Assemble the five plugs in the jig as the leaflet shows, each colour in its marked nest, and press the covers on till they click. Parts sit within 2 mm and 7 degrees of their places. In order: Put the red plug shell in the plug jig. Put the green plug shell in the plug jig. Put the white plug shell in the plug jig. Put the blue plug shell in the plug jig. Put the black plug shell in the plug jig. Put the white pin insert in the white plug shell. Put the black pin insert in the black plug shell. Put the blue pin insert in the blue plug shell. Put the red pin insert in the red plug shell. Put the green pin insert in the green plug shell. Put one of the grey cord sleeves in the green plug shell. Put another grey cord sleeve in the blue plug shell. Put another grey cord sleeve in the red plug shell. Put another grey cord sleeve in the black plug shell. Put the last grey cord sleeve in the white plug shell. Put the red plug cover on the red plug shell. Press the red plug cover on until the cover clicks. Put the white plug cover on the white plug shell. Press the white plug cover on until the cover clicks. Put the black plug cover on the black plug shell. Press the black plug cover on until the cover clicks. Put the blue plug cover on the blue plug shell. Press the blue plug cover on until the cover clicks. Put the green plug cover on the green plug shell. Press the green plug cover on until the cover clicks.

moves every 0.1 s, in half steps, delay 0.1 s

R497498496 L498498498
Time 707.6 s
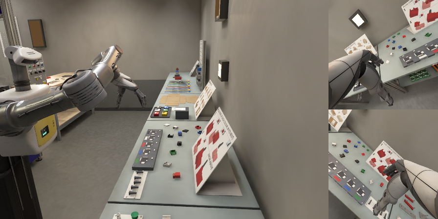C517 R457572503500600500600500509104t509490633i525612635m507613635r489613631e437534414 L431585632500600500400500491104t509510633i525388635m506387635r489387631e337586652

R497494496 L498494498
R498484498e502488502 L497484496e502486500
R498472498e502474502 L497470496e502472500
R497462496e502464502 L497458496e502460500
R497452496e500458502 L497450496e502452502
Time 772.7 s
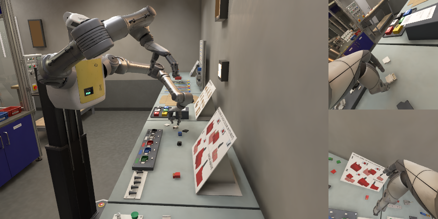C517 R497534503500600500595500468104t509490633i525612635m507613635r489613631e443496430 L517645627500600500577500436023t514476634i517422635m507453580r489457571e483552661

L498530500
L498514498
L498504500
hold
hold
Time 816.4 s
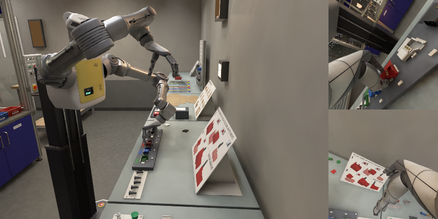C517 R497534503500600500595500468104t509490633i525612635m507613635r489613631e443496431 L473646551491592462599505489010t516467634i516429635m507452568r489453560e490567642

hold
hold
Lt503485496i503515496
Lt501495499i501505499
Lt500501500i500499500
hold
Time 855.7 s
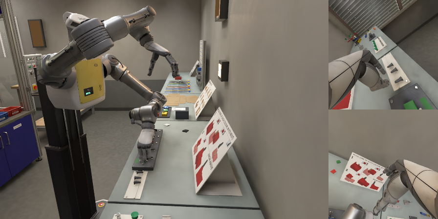C517 R497534503500600500595500468104t509490633i525612635m507613635r489613631e443496431 L471635475499600496509504600009t516468634i517431636m507453580r489457571e484592589

L487510419
L492520455
L497520482
L500514498
L499508504
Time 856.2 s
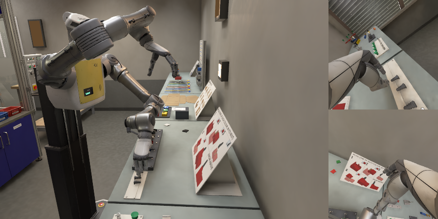C517 R497534503500600500595500468104t509490633i525612635m507613635r489613631e443496431 L469639463499600496509504599009t516468634i517431636m507453580r489457571e480593577

hold
hold
hold
hold
hold
L501498504
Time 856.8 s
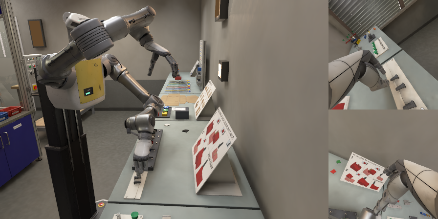C517 R497534503500600500595500468104t509490633i525612635m507613635r489613631e443496431 L469640463499600495509505599009t516468634i517431636m507453580r489457571e480593578

hold
L499498504
hold
hold
L486508500
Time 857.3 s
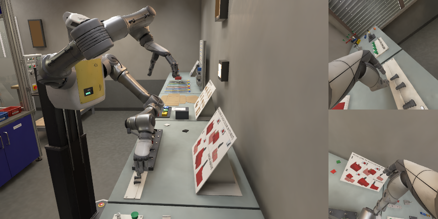C517 R497534503500600500595500468104t509490633i525612635m507613635r489613631e443496431 L470640463499600495509505599009t516468634i517431636m507453580r489457571e480593578

L475522498500502500500
L478538500
L484546501502502498500
L490534502
L496518501
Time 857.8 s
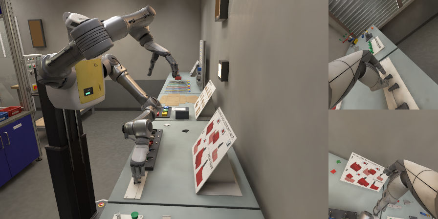C517 R497534503500600500595500468104t509490633i525612635m507613635r489613631e443496431 L465648463500600496511504599009t516468634i517431636m507453580r489457571e476598577

L498506502498500500500
hold
Lt501496500i500505500
Lt501495500i501507499
Li501507499
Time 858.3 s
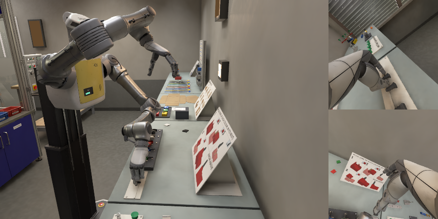C517 R497534503500600500595500468104t509490633i525612635m507613635r489613631e443496431 L465649463500600496511504599008t516467634i517434636m507453580r489457571e476598577

Lt501494500i501506500
Lt501494500i500504500
Lt501494500i500505500
Lt501497499i500502499
Lt501493498i501506498m500500499r500500499
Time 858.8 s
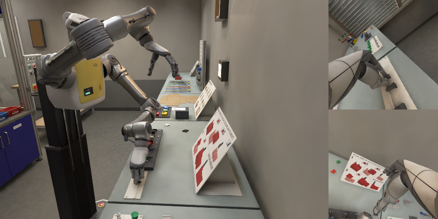C517 R497534503500600500595500468104t509490633i525612635m507613635r489613631e443496431 L465649463500600496511504599001t516464635i517440636m507453580r489457571e476598577

Lt501489496i502509496m500500496r500500497
Lt501489497
Lt501489497m500500497r500500497
Lt501490497m500500497r500500497
Lt501490497i501508498m500500497r500500497
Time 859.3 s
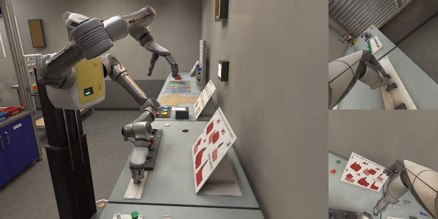C517 R497534503500600500595500468104t509490633i525612635m507613635r489613631e443496431 L465649463500600496511504599000t516463635i518442635m507453576r489457568e476598577

Lt501490497m500500497r500500497
Lt501490497m500500497r500499497
L498500502
L498494502t501490498i501509497m500500497r500499497
L498482502t501491498m500500497
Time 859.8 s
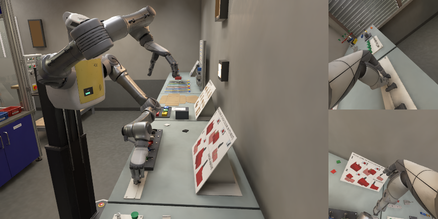C517 R497534503500600500595500468104t509490633i525612635m507613635r489613631e443496431 L465649463500600496511504599000t516462634i518441636m507453571r489456563e476598577

L498468502t501493498i501507497m500499498r500499499
L509466517t500495498i501505498m500499500r500499501e524478510
L529472540t500495498m500500502r500500502
L546482559t500494499m500501503r500500503
L556490570t500493498
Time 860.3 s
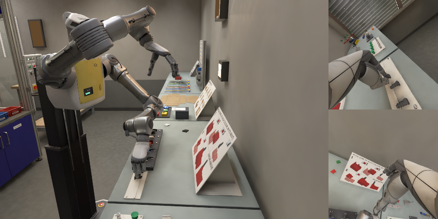C517 R497534502500600500595500468104t509490633i525612635m507613635r489613631e443496430 L469642468500600495511505599000t516463634i518441636m507452570r489455563e482594585

L558494571t501492498i501507498r500500501
L557494572t501492498r500500499
L553494574t500491497i501509497m500499498r500500498
L548494579t500491497r500499497
L538496583t500490497i501509497m500499497
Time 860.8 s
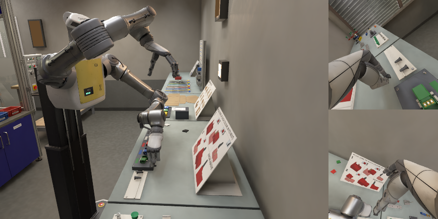C517 R497534503500600500595500468104t509490633i525612635m507613635r489613631e443496430 L485641488500600495510505599000t516462634i518441636m507452571r489455563e488588605

L527496587t500491498
L519494590502498500500t500491498m500500498r500499499
L511494591t500490497
L505496592t500490497
L505496592t500490497
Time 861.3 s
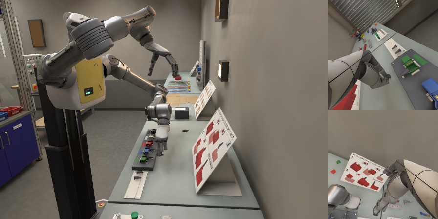C517 R497534503500600500595500468104t509490633i525612635m507613635r489613631e443496430 L492640513501600495510505599000t516462635i518441636m507452568r489453561e487582629

L499494589t500491497
L491494591t500491497
L480496588t500491497
L472496586t500490497
L465496583t500490497
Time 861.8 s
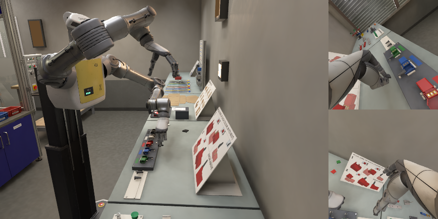C517 R497534503500600500595500468104t509490633i525612635m507613635r489613631e443496430 L490638538501600495510505599000t516462634i518441636m507452568r489453561e480574653

L461496583t500490498
L465496573t500491498i502509497
L474498553t500491497
L483498533t500490497
L489498518t500492497i501508497
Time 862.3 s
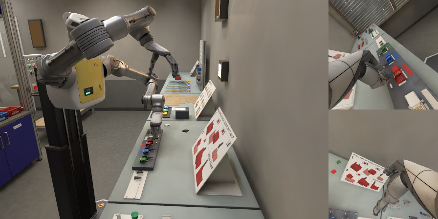C517 R497534503500600500595500468104t509490633i525612635m507613635r489613631e443496430 L482637557501600495509505599000t516462635i518441636m507452568r489453561e471567668

L493498507t499495498i500505498m500500501r500501501
Lt499495498m500501503r500502502
Lt499494499m500501504r500502503
Lt500494499r500501503
Lt500494499m500500502
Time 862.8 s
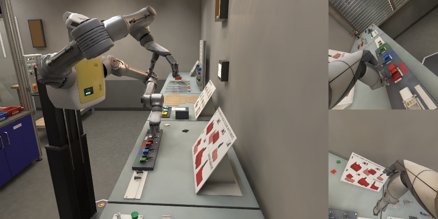C517 R497534503500600500595500468104t509490633i525612635m507613635r489613631e443496431 L481637559500600496510504599000t516463635i518441635m507453571r489455563e470566669

Lt500494498
Lt500494498m500500501r500500501
Lt500494498
Lt499494499
L495498495t499494499
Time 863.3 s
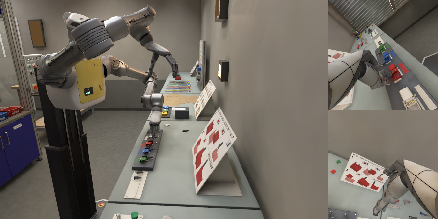C517 R497534503500600500595500468104t509490633i525612635m507613635r489613631e443496431 L481637559500600496510504599000t516463635i518441635m507453573r489455565e470566669

Lt499494499
Lt499494498
Lt499494498
Lt499494498
L498500498t499494498
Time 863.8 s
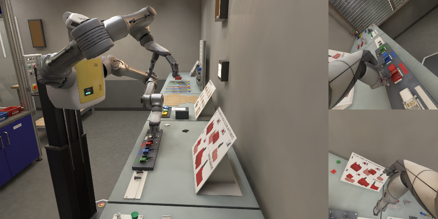C517 R497534503500600500595500468104t509490633i525612635m507613635r489613631e443496431 L481637558500600496510504599000t516463635i518441635m507453573r489455565e470566668

L498510498t499494498
L498520498t499494499
L498520498t499494499
L498518500t499494499
L498512500t499494498
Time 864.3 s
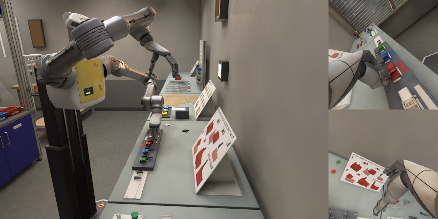C517 R497534503500600500595500468104t509490633i525612635m507613635r489613631e443496431 L481641558500600496510504599000t516463635i518441635m507453573r489455565e469569668

L500506500t499494498
L500504498t499494498
L498506498t499494498
L496508499t499494498
L496506499t499494498
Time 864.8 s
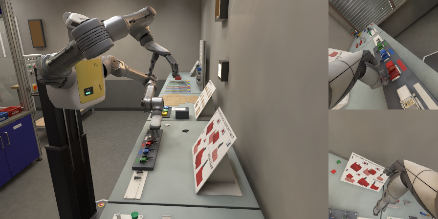C517 R497534503500600500595500468104t509490633i525612635m507613635r489613631e443496431 L481644558500600496510504599000t516463635i518441635m507453573r489455565e469570667

L498502498t499494499
L498500498t499494499
Lt499494499
Lt499494498
Lt499495499i501504499
Lt499498500i500501500
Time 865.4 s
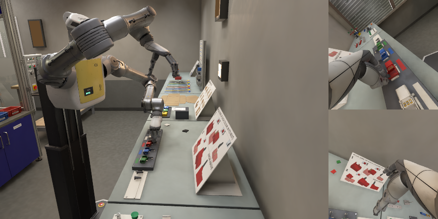C517 R497534503500600500595500468104t509490633i525612635m507613635r489613631e443496431 L481645558500600496510504599000t516463635i518441635m507453573r489455565e469570667

Lt500501500i500499500
hold
Lt500501500i500499500
Lt500501500i500499500
Lt499503500i499497500
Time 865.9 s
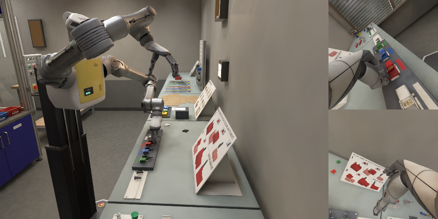C517 R497534503500600500595500468104t509490633i525612635m507613635r489613631e443496431 L481645558500600496510504599002t516465635i518440636m507453573r489455565e469571667

Lt499505499i499493499m500500502r500501502
Lt499503499i499494500r500501504
Lt500500499m500500502r500501505
L498494498m500500502
L498474498t500498500m499500502r500500502
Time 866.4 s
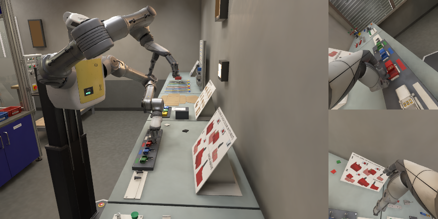C517 R497534503500600500595500468104t509490633i525612635m507613635r489613631e443496431 L481645558500600496510504599009t516468634i517433636m507453575r489456570e469570667

L497456494t500501500i500498500m499500502r500500501
L495452472500500502500t500501500m500500502
L491458445501500504500m500500502
L490474413501500508500m500500502
L490490388502500510500m500500502
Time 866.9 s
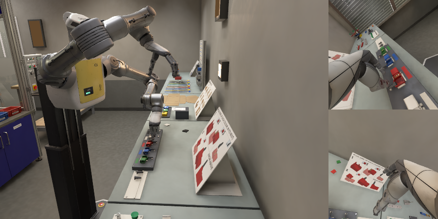C517 R497534503500600500595500468104t509490633i525612635m507613635r489613631e443496430 L480635550498600496509504599010t515468634i517431636m507453579r489456571e476572659

L488496378502500510500
L486498379499500508500
L486498379499498508500
L486496379499498508500
L486496379499500508500
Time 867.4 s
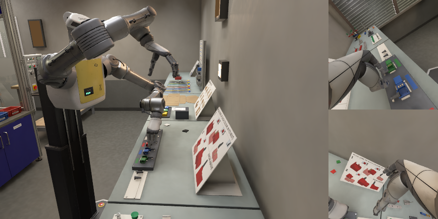C517 R497534503500600500595500468104t509490633i525612635m507613635r489613631e443496431 L477635516488599497509504600010t516468634i517431636m507453580r489456571e486584627

L488498380499500508500
L489502386499498508500
L489508398499498508500
L491516433
L496520466498500500500
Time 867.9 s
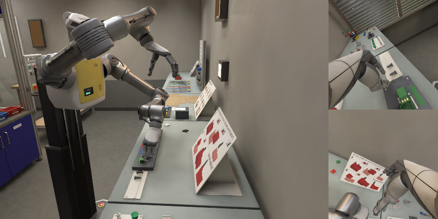C517 R497534503500600500595500468104t509490633i525612635m507613635r489613631e443496431 L473636486479598499508503600010t516468634i517431636m507453580r489456571e488588599

L499518492
L498512502
L498506502498498500500
hold
hold
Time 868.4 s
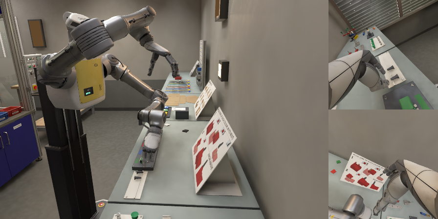C517 R497534503500600500595500468104t509490633i525612635m507613635r489613631e443496431 L473640484479598498508504600010t516468634i517431636m507453580r489456571e487589597

hold
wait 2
L498498502
hold
L499498504
hold
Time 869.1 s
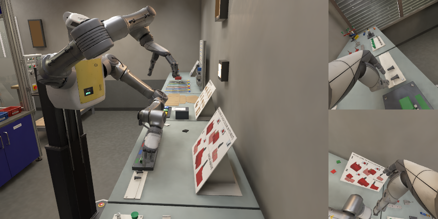C517 R497534503500600500595500468104t509490633i525612635m507613635r489613631e443496431 L473639484479598497508504600010t516468634i517431636m507453580r489456571e487589598

hold
L498498502
hold
L496500501
L484508499
L471520497
L469536495
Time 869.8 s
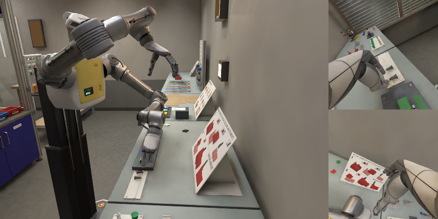C517 R497534503500600500595500468104t509490633i525612635m507613635r489613631e443496431 L470642483479598497508504600010t516468634i517431636m507453580r489456571e485592598

L473546496
L484536499
L492520501
L498508502
hold
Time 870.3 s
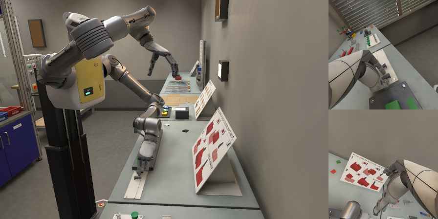C517 R497534503500600500595500468104t509490633i525612635m507613635r489613631e443496431 L467650483479598497508504600010t516468634i517431636m507453580r489456571e481596597

hold
Lt500498501i500504500
Lt500496501i500506500
L498500500500502500500t501496500
Lt501493500i501506500
Lt501493500i501506500
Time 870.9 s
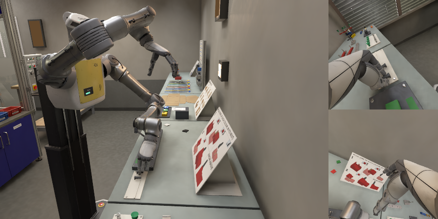C517 R497534503500600500595500468104t509490633i525612635m507613635r489613631e443496431 L467650483479598498508504600003t516464635i517437636m507453580r489456571e482596596

Lt501495500i501506500
Lt500497499i500504499
Lt501492497i501508497m500500498r500500498
Lt501490496i502509496m500500496r500500497
Lt501490497r500500497
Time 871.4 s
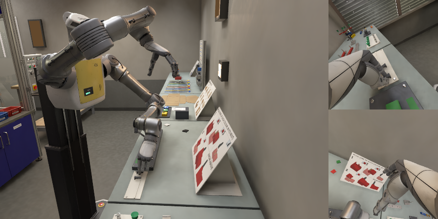C517 R497534503500600500595500468104t509490633i525612635m507613635r489613631e443496431 L467650483479598498508504600000t516462635i517440636m507453578r489456569e482596596

Lt501489497i502510497m500500497r500500497
Lt501489497m500500497r500500497
hold
Lt501490497m500500497r500499497
hold
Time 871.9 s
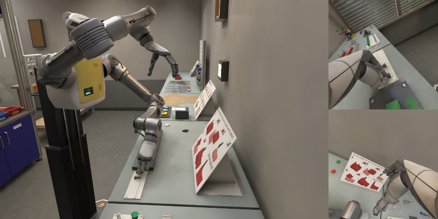C517 R497534503500600500595500468104t509490633i525612635m507613635r489613631e443496431 L467650483479598498509504600000t517461634i518440636m507453574r489456565e482596596

L498496502t501490497i501511496m500500497r500499497
L498490502
L498478500t501492498i501508497m500500497r500499498
L498466500t501494498i501506498m500500499r500499500
L509466517m500500501r500500502
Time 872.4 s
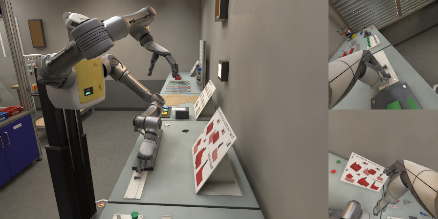C517 R497534503500600500595500468104t509490633i525612635m507613635r489613631e443496431 L467646483479598498508504600000t516462635i518440636m507452570r489454562e483594597

L526474544m500500502
L541484566m500500502r500501502e524470561
L547492575t501492498e524466569
L552494581t501491498i501508498
L552494581t501490498m500500499r500499499
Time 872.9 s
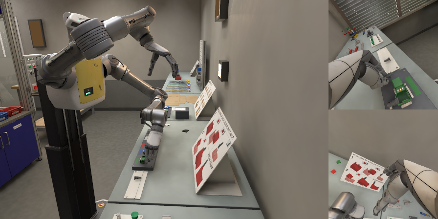C517 R497534503500600500595500468104t509490633i525612635m507613635r489613631e443496431 L478642500479598497508505600000t516462634i517439636m507452572r489455564e488587614

L552496581i501510497m500500498r500499498
L548496579t502490497i502511496m500499497
L544496584502498500500r500499498
L539496587m500499498r500499498
L527496589
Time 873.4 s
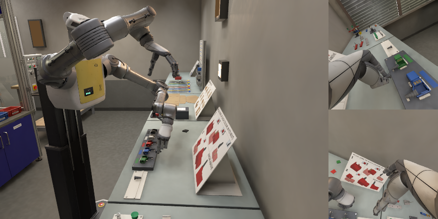C517 R497534503500600500595500468104t509490633i525612635m507613635r489613631e443496430 L491641523480598497507504600000t516462635i518440636m507451569r489454562e489577634

L517496592
L511496593
L508496594
L506496594
L506498594
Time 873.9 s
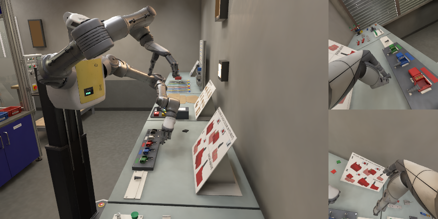C517 R497534503500600500595500468104t509490633i525612635m507613635r489613631e443496430 L495640549480598497507504600000t516462635i518440636m507451569r489453561e482567655

L505496592
L501496593
L495496594
L487496593e466452550
L479496593
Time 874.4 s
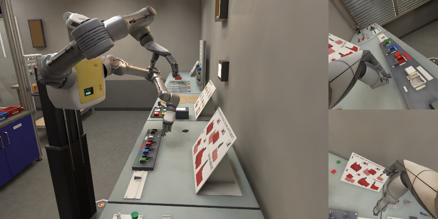C517 R497534503500600500595500468104t509490633i525612635m507613635r489613631e443496430 L495639575480598497507504600000t516462635i518440636m507451569r489453561e472555671

L473496592500498502500
L470496590
L470496588
L475496579
L480496560
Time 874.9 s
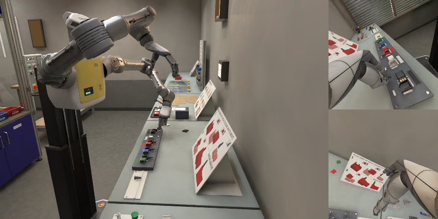C517 R497534503500600500595500468104t509490633i525612635m507613635r489613631e443496430 L488638600480598496506505600000t516462635i518440636m507451569r489453561e459541684

L484498539
L491498522t502491497i501508497m500500499
L496498511t502493498i500506498m500501501r500501501
Lt502494498i500505498m500501503r500501502
Lt502494498r500501503
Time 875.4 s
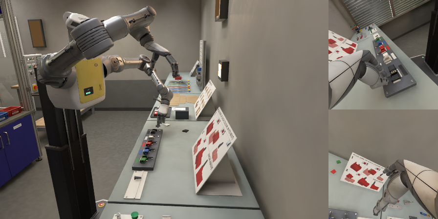C517 R497534503500600500595500468104t509490633i525612635m507613635r489613631e443496430 L486638606479598497506505600000t516462635i517439636m507452570r489454562e457538686

Li501506498m500501503r500501503
hold
hold
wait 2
L497498494
hold
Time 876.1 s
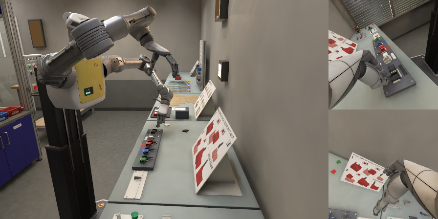C517 R497534503500600500595500468104t509490633i525612635m507613635r489613631e443496430 L486638606479598497506504600000t516462634i517439636m507453572r489455565e457538685

hold
hold
L498508498
L496518499
L496520499
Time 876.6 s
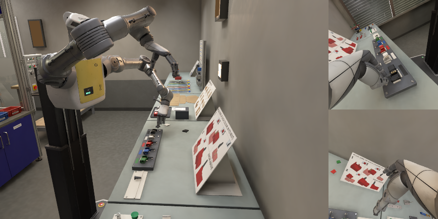C517 R497534503500600500595500468104t509490633i525612635m507613635r489613631e443496430 L486641606479598497506505600000t516462634i517439636m507453572r489455565e457540685

L498516498
L500510498
L500506498
L500506498
L498506500
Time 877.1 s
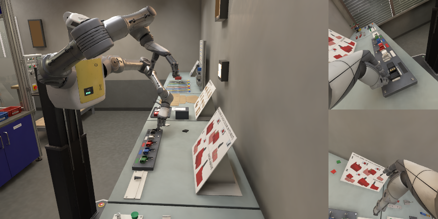C517 R497534503500600500595500468104t509490633i525612635m507613635r489613631e443496430 L487644605479598497506505600000t516462634i517439636m507453572r489455565e458543685

L496506501
L496506499
L498504498
L498500498
hold
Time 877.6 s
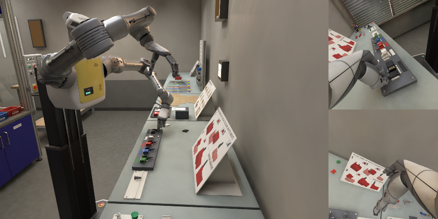C517 R497534503500600500595500468104t509490633i525612635m507613635r489613631e443496430 L487646605479598497506504600000t516462634i517439636m507453572r489455565e458544684

hold
Lt502495499i501505499m500500501
Lt500498500i500502500
Lt500501500i500499500m500500499
Lm500500499
